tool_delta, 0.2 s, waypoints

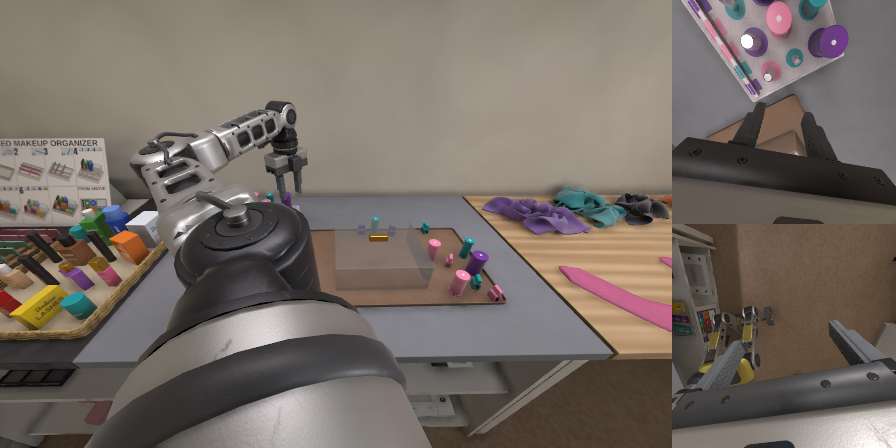R 361 50 -401, 0 100 0, 32 0 -95, 110. L -135 311 600, 0 100 0, 65 0 76, 48. Base. Head 71 36. Camera 1273, 0 58 81, 100 0 0

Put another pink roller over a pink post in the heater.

R500500500 L408541500500499495500 B500500499
